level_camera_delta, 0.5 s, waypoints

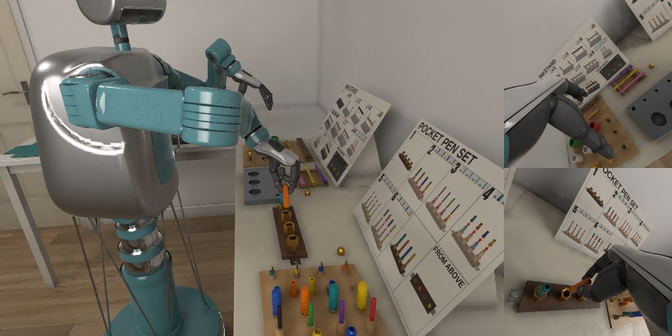R 62 386 742, 3 100 -2, 88 -4 -47, 2, tips 15 34 124, 16 58 126, 7 44 64. L -14 267 1148, 0 100 0, -100 0 -3, 96, tips 15 12 123, 21 -106 124, 4 -106 125. Base. Camera 492, -3 40 92, 100 7 0

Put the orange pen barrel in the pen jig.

R499508500500500500498t501509497i501492498m500500500 L500500500 B500500500
